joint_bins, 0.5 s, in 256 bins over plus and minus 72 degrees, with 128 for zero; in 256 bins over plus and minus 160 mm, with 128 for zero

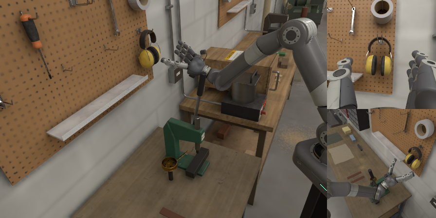R joints 74 32 15 107 130 87 -106, 499 -626 567, 71 -58 41, -64 -77 1, 152, tips 0 -93 176, 30 91 178, 0 91 178, -30 91 178. Torso joints 903. Camera 784 518 1007, -15 -82 -55, -97 23 -9

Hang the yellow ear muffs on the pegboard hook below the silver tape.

129 126 127 130 127 128 129 255 128 128 128 128 128 128 128 128 128 128 128 128 128
